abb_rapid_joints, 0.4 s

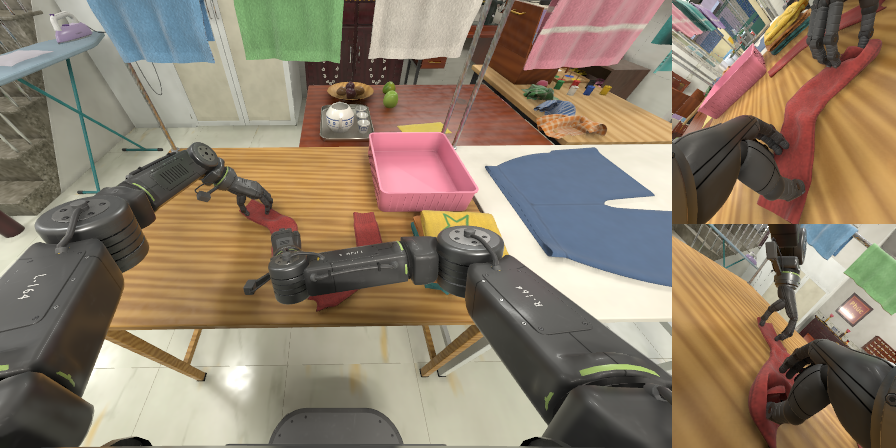R joints 67 6 -98 100 7 -79 90, 488 133 802, 34 11 -93, 90 25 36, 41, tips 13 13 104, 17 67 105, 3 67 105, -11 68 102, -23 69 91. L joints 78 29 -93 35 129 -69 -85, 640 234 794, 0 0 -100, -18 98 0, 43, tips 13 -11 105, 18 -67 106, 4 -67 105, -11 -67 102, -23 -69 92. Torso joints 639. Base. Head 0 48. Camera 132 0 1307, 67 0 -75, 0 -100 0
T_ROB_R: MoveAbsJ [66.5,5.8,-97.7,100.1,6.7,-79.3,90.4], vmax, fine, tool0;
T_ROB_R: g_MoveTo 41.3;
T_ROB_R: Set_thumb [12.8,13.1,104.2];
T_ROB_R: Set_index [17.4,66.9,105.2];
T_ROB_R: Set_middle [3.5,67.2,105.4];
T_ROB_R: Set_ring [-10.6,67.6,102.2];
T_ROB_R: Set_little [-23.2,69.0,91.5];
T_ROB_L: MoveAbsJ [78.2,29.0,-92.8,35.4,128.8,-68.8,-84.7], vmax, fine, tool0;
T_ROB_L: g_MoveTo 43.0;
T_ROB_L: Set_thumb [12.5,-11.5,104.8];
T_ROB_L: Set_index [17.7,-67.0,105.6];
T_ROB_L: Set_middle [4.2,-67.1,105.1];
T_ROB_L: Set_ring [-11.0,-67.4,102.5];
T_ROB_L: Set_little [-23.0,-69.1,92.1];
Set_torso [638.6];
Set_base [0.0,0.0,0.0];
Set_head [0.0,48.1];

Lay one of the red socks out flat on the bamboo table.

T_ROB_R: MoveAbsJ [89.4,-7.0,-119.3,97.3,30.7,-83.1,120.7], vmax, fine, tool0;
T_ROB_R: g_MoveTo 47.1;
T_ROB_R: Set_thumb [13.8,7.0,104.8];
T_ROB_R: Set_index [17.3,67.1,105.2];
T_ROB_R: Set_middle [3.5,67.6,105.3];
T_ROB_R: Set_ring [-10.5,67.2,102.3];
T_ROB_R: Set_little [-23.2,69.2,91.4];
T_ROB_L: MoveAbsJ [78.3,29.0,-92.8,35.5,128.7,-68.8,-84.6], vmax, fine, tool0;
T_ROB_L: g_MoveTo 43.3;
T_ROB_L: Set_thumb [12.5,-11.5,103.8];
T_ROB_L: Set_index [17.7,-67.0,104.6];
T_ROB_L: Set_middle [3.2,-68.2,105.2];
T_ROB_L: Set_ring [-10.9,-67.6,102.5];
T_ROB_L: Set_little [-23.0,-69.3,92.1];
Set_torso [636.6];
Set_base [0.2,-0.3,0.0];
